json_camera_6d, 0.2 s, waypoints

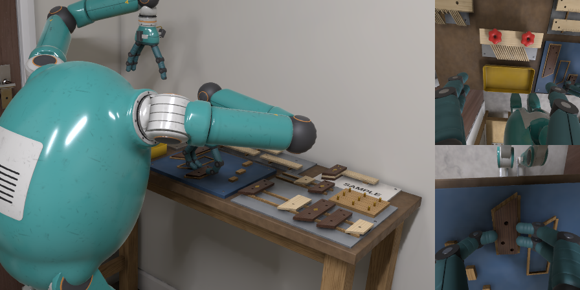R -45 78 1636, -11 92 37, -78 -31 55, 27, tips 0 -24 130, 12 21 131, -12 21 131. L -231 -242 1816, -6 94 34, 79 25 -56, 126, tips 0 75 145, 12 -74 147, -12 -74 147. Base. Camera 640, 5 -94 -34
{"right": {"position": [-0.045, 0.078, 1.636], "rotation": [-0.619, 0.226, -0.753, -0.778, -0.309, 0.547], "gripper": 0.027, "thumb": [0.000, -0.024, 0.130], "index": [0.012, 0.021, 0.131], "middle": [-0.012, 0.021, 0.131]}, "left": {"position": [-0.231, -0.242, 1.816], "rotation": [0.612, -0.237, 0.754, 0.788, 0.253, -0.561], "gripper": 0.126, "thumb": [0.000, 0.075, 0.145], "index": [0.012, -0.074, 0.147], "middle": [-0.012, -0.074, 0.147]}, "base": [0.000, 0.000, 0.000]}

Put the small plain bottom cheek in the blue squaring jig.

{"right": {"position": [-0.046, 0.079, 1.637], "rotation": [-0.619, 0.223, -0.753, -0.782, -0.268, 0.563], "gripper": 0.013, "thumb": [0.000, -0.015, 0.126], "index": [0.012, 0.014, 0.128], "middle": [-0.012, 0.014, 0.128]}, "left": {"position": [-0.231, -0.242, 1.816], "rotation": [0.613, -0.237, 0.754, 0.788, 0.253, -0.561], "gripper": 0.126, "thumb": [0.000, 0.075, 0.145], "index": [0.012, -0.074, 0.147], "middle": [-0.012, -0.074, 0.147]}, "base": [0.000, 0.000, 0.000]}
